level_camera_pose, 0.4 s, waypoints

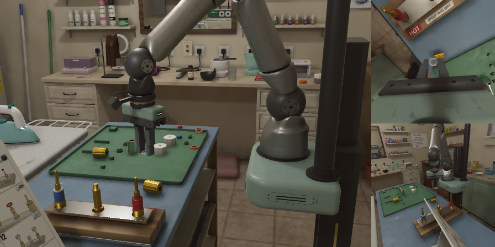R -115 385 946, 0 100 0, -77 0 63, 23. Base. Camera 538, -1 32 95, 100 3 0
R471596486500600500423500563023 B500500500

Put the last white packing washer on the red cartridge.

R469593451500600500415500552021
